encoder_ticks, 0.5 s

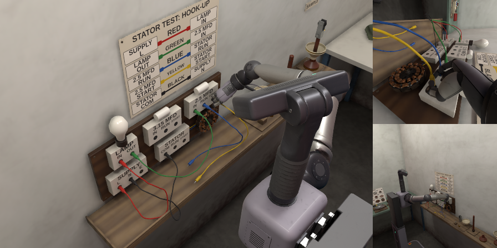R joints 134 68 30 81 -28 -50 -124, 552 -346 217, 59 -6 -80, -1 100 -9, 2, tips 15 28 91, 16 48 92, 6 38 52, -9 37 47. Torso joints 821. Base. Camera -167 515 1181, 52 -50 -70, -70 -71 -1
3574,2820,2394,2966,1730,1480,641,2,15,28,91,16,48,92,6,38,52,-9,37,47,821,0,0,2048

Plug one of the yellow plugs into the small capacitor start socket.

3556,2805,2404,2948,1745,1478,633,0,15,41,83,17,37,86,6,38,53,-9,37,47,821,0,0,2048
